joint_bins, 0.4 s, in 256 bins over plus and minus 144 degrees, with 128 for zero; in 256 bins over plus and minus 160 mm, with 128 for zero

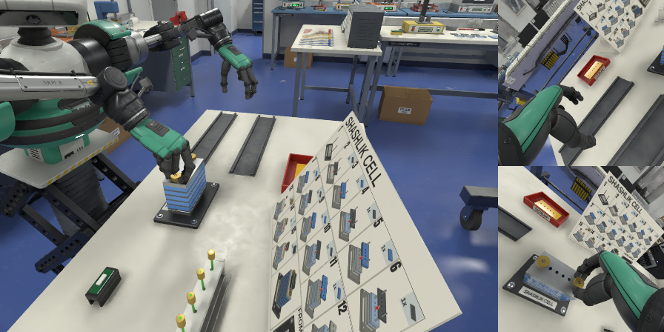R joints 129 44 -114 133 67 -68 89, 427 -64 119, 0 1 -100, 99 12 0, 17, tips 14 31 124, 24 61 126, 7 63 126, -10 42 56, -22 42 51. L joints 107 98 -81 131 87 -70 23, 415 321 183, 0 0 -100, -98 21 0, 77, tips 15 -1 124, 24 -93 125, 7 -93 126, -10 -40 66, -22 -39 59. Torso joints 230. Base. Camera 777 -516 496, -30 78 -54, 93 36 0

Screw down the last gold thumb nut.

128 112 129 117 142 108 163 4 129 128 127 128 128 128 128 128 128 128 128 128 128 128 128 128 128 128 128 128 128 128 204 128 128 128 128 128 128 128 128 128 128 128 128 128 128 128 128 128 128 128
